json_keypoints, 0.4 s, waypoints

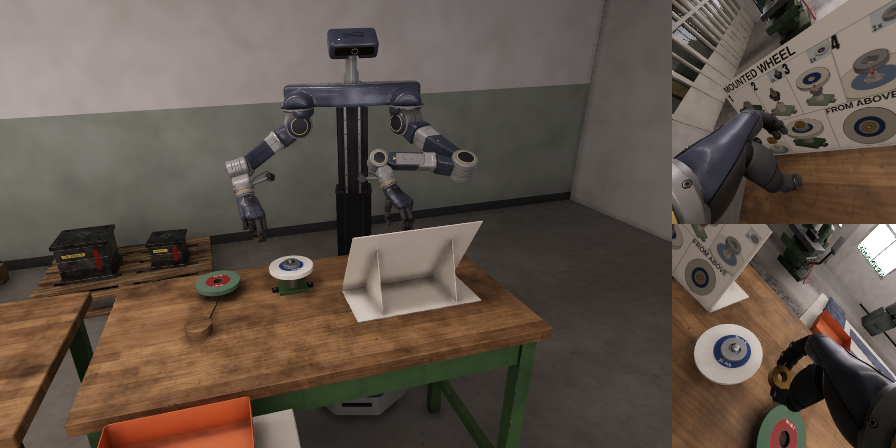R 486 -313 205, 0 0 -100, 87 50 0, 31, tips 15 23 124, 24 69 125, 7 70 125, -10 43 56, -22 42 51. L 404 150 201, 0 0 -100, -76 -65 0, 66, tips 15 -6 124, 24 -87 125, 6 -87 125, -9 -40 66, -21 -39 59. Base. Camera 1797 12 782, -92 -5 -38, -4 100 -3
{"right": {"points": [486.0, -313.5, 325.5, 463.8, -326.1, 205.5, 507.9, -300.8, 205.5], "thumb": [15.1, 23.4, 124.2], "index": [23.5, 68.8, 125.1], "middle": [6.6, 69.6, 125.2], "ring": [-10.0, 43.1, 55.7], "little": [-21.9, 42.3, 51.0]}, "left": {"points": [404.2, 149.7, 321.4, 371.3, 122.4, 201.4, 436.6, 177.9, 201.5], "thumb": [14.6, -6.5, 124.4], "index": [23.6, -87.3, 125.2], "middle": [6.2, -86.9, 125.3], "ring": [-9.4, -40.0, 65.7], "little": [-21.2, -38.9, 59.2]}, "base": [0.0, 0.0, 0.000]}

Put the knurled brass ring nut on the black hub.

{"right": {"points": [483.1, -253.7, 282.6, 472.7, -268.7, 162.6, 492.0, -238.8, 162.5], "thumb": [17.1, 48.3, 117.2], "index": [22.5, 57.2, 121.6], "middle": [6.4, 57.7, 121.2], "ring": [-10.2, 43.4, 55.4], "little": [-21.2, 41.5, 51.7]}, "left": {"points": [403.5, 150.5, 321.7, 370.7, 123.0, 201.6, 436.1, 178.6, 201.7], "thumb": [14.7, -6.3, 124.4], "index": [23.6, -87.5, 125.2], "middle": [6.2, -87.1, 125.3], "ring": [-9.4, -40.2, 65.8], "little": [-20.8, -38.9, 58.6]}}
